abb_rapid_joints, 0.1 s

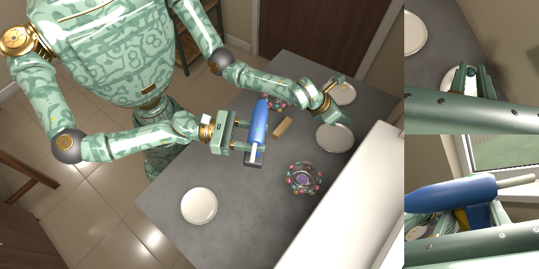R joints 76 12 -92 83 -23 -39 -65, 618 124 1057, 76 66 0, 66 -76 1, 50. L joints 50 -3 22 59 -28 -71 -103, 664 442 889, 44 60 -67, 88 -43 19, 18. Torso joints 342. Base. Camera 852 -113 1625, -50 19 -84, 57 81 -16
T_ROB_R: MoveAbsJ [75.5,11.7,-91.7,83.0,-23.4,-38.5,-64.9], vmax, fine, tool0;
T_ROB_R: g_MoveTo 50.3;
T_ROB_L: MoveAbsJ [49.6,-2.8,22.1,59.1,-27.7,-71.4,-103.0], vmax, fine, tool0;
T_ROB_L: g_MoveTo 17.7;
Set_torso [341.9];
Set_base [0.0,0.0,0.0];

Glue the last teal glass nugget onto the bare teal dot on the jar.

T_ROB_R: MoveAbsJ [75.6,11.7,-91.7,83.2,-23.2,-38.7,-65.0], vmax, fine, tool0;
T_ROB_R: g_MoveTo 48.5;
T_ROB_L: MoveAbsJ [43.5,-8.9,23.1,74.2,-34.5,-68.9,-85.9], vmax, fine, tool0;
T_ROB_L: g_MoveTo 14.6;
Set_base [0.0,0.1,0.0];
